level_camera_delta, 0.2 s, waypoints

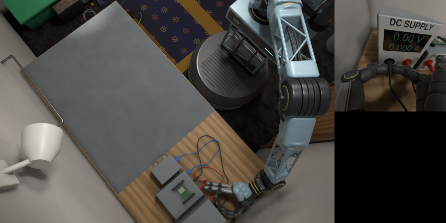R 243 1166 -222, -79 37 -49, -56 -10 82, 6, tips 0 -17 157, 30 118 162, 0 13 159, -30 115 165. Camera 1207, 0 98 20, 100 0 0

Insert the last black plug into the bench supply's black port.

R498500501501500499494t500509496i500495504m500486493r500504497
